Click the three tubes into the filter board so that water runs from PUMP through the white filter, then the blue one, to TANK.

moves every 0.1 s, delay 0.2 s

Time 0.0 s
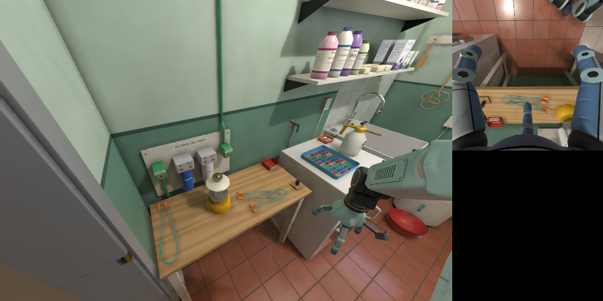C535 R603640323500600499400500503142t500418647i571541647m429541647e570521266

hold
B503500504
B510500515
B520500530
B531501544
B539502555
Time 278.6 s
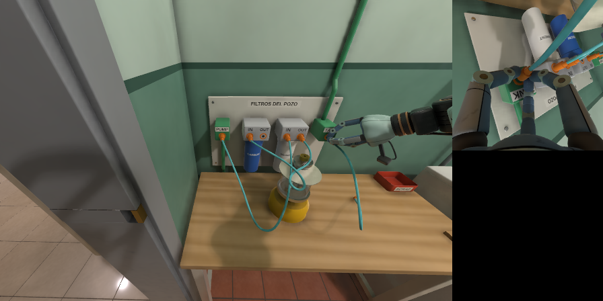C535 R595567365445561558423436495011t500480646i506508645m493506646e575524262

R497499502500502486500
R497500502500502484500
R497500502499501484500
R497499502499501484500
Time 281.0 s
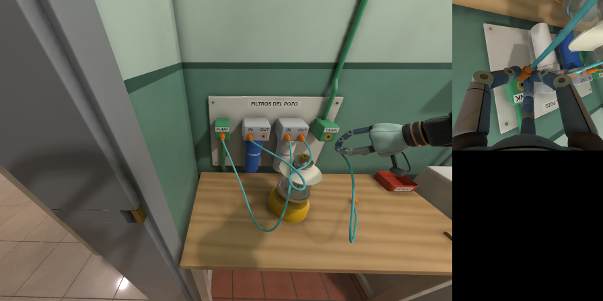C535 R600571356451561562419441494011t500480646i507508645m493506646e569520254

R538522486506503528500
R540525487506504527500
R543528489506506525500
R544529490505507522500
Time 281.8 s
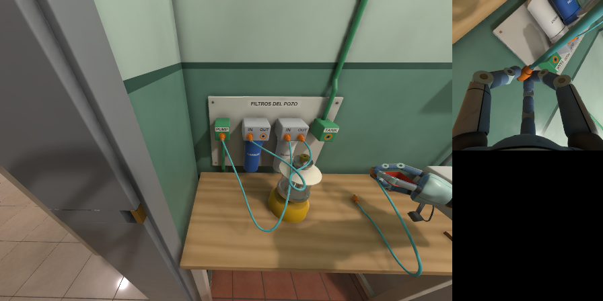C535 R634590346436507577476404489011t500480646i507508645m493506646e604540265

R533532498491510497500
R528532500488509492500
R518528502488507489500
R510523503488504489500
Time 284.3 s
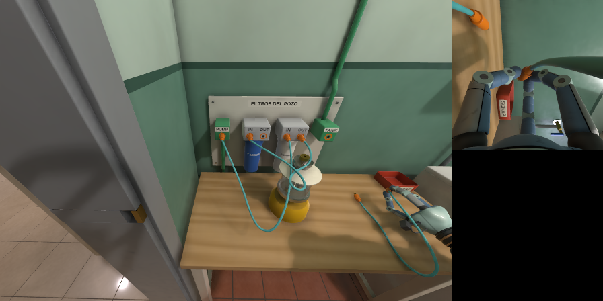C535 R657610344487497599545411503011t500480646i506508645m493506646e611546265

hold
R500500500
hold
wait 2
Rt500495500i497492499m501500500
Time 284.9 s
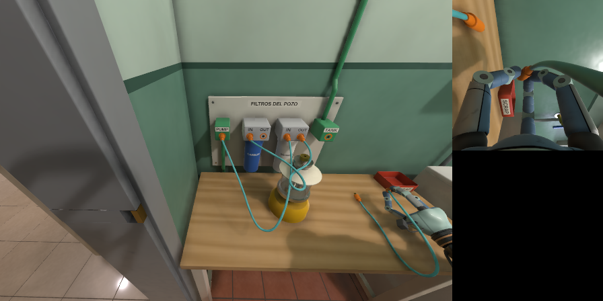C535 R656610344491494599548412500011t500480646i506508645m493506646e610546266

Rt500494499i500490500m501500500
Rt500495498m501500500
Rt500494498i498491499
Rt500494498i494493497
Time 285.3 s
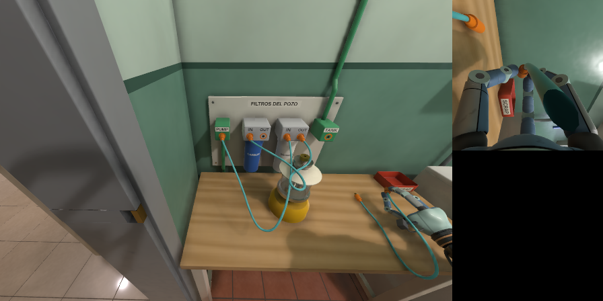C535 R656610344491495599548412500013t500474646i507502646m493506646e610546266

Rt500492499i492497495
Rt500493500i492503497
hold
Rt500504502i502505502m500500499
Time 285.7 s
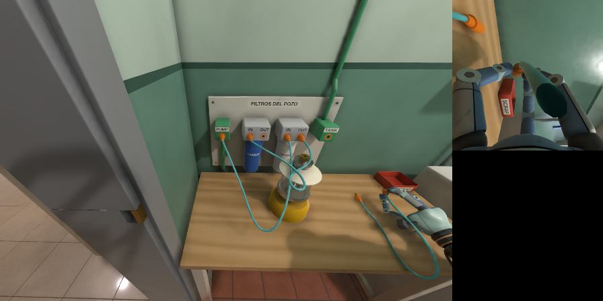C535 R656610344491495599548412500017t500465644i502496643m493506646e610546266

Rm501499499
hold
hold
hold
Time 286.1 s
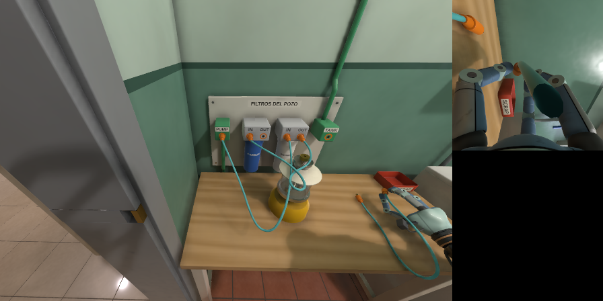C535 R656610344491495599548412500016t500467646i503500644m492508647e610546266

R504498501500502498500
R509496501500504496500
R514493501501507491500
R518491500500509486500
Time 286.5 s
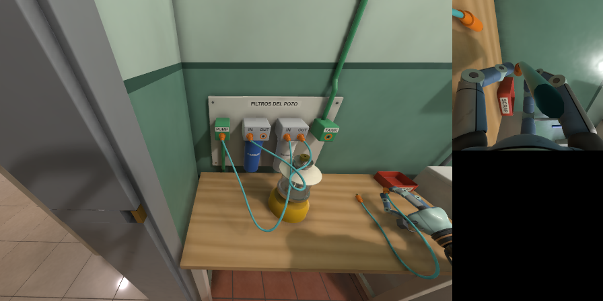C535 R658610344492495600546411499016t500467646i504501644m492508647e610546266

R520487499500511483500
R522485499499512482500
R519486499498511483500
R516486498498509484500
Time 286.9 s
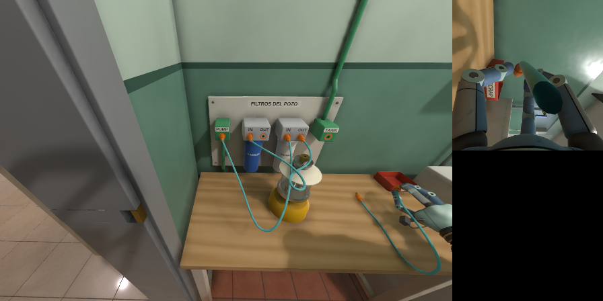C535 R666605344505494600526404493016t500467646i504501644m492508647e608544265

R510489498499506488500
R506492499499504492500
R503496500499502496500
hold
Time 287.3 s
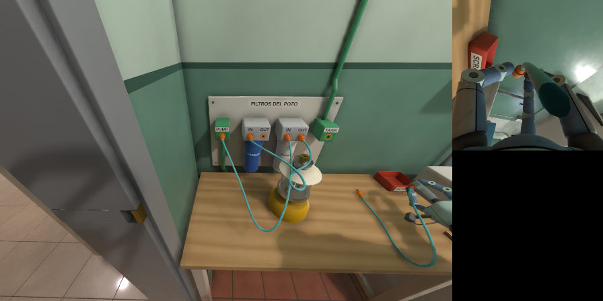C535 R672600344515494599504400493016t500467646i504501644m492508647e606541263

R500500500
hold
hold
hold
R497510502497499497500
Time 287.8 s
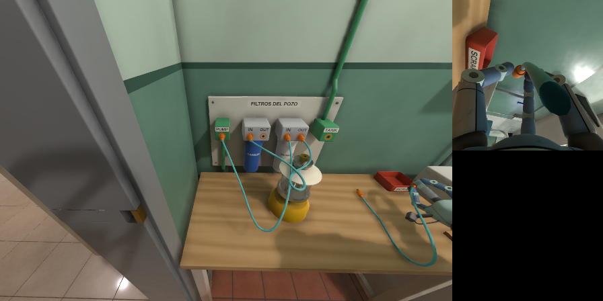C535 R673599344516494598501400494016t500467646i504501644m492508647e605540263

R494520503493497493500
R494521503489495489500
R495516502486495487500
R496511502485495486500
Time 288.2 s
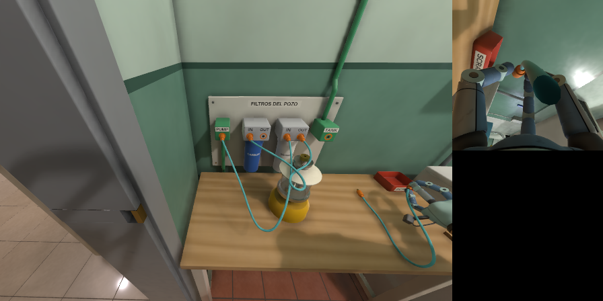C535 R672603344514498599497400499016t500467646i504501644m492508647e606541264

R497508502485494486500
R497507502484494486500
R497506501485495486500
R497504501485494486500
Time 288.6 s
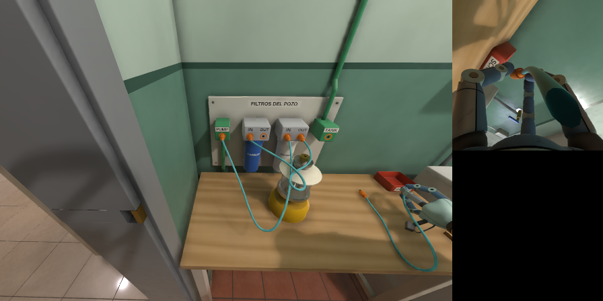C535 R669609345508517598475405518016t500467646i504501644m492508647e605539263

R497504502485494486500
R497504502485495486500
R497503502485495486500
R498502501485494485500
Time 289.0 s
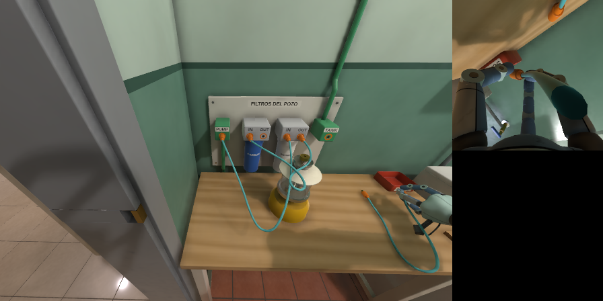C535 R668613346505537593454418535016t500467646i504501644m492508647e601536262

R497502501485494485500t500499500
R497502502485495486500t500498501m500498500
R497501503485495486500
R497502502485495486500t500498501
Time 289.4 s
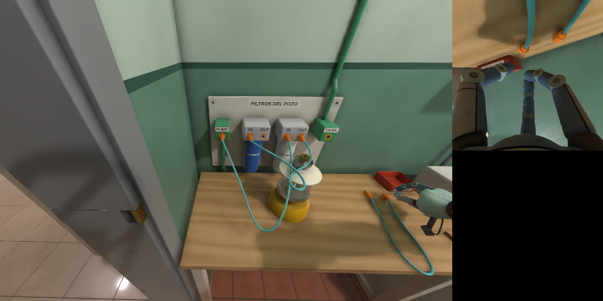C535 R667614346508555583435440546016t500467646i504501644m492508647e596533262

R496501502485494486500t500499500
R496500502485495486500
R496500502486495487500
R496499501489496489500
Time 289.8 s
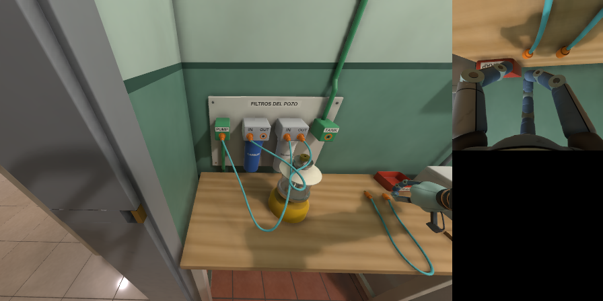C535 R666615347515570570420466550018t500465647i504501644m491506647e591531263

R497498501491497491500
R498499501495498495500
hold
hold
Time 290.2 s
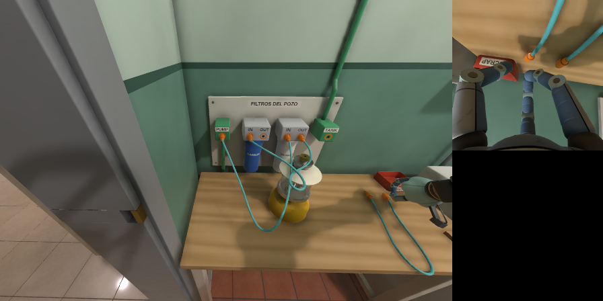C535 R664615347523578559413489549018t500465647i504501644m491506647e586529264

hold
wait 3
R499501499
hold
hold
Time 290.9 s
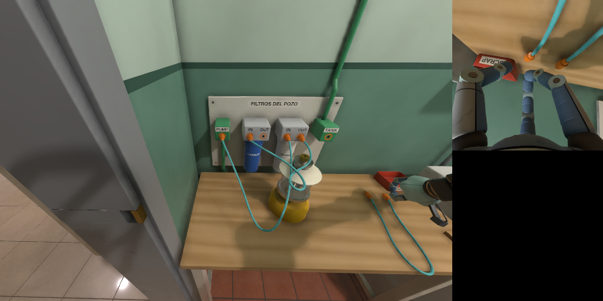C535 R664615347524578558413491549018t500465647i504501644m491506647e586529264

hold
R490499504499499500500
R479499507498497499500
R472501510497493498500
R472504511496489496500
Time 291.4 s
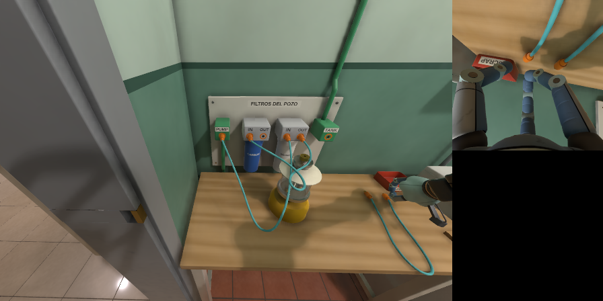C535 R663616347524578557413491548018t500465647i504501644m491506647e585529264

R475508511495486495500
R478513510494485495500
R485518507496490497500
R491520505
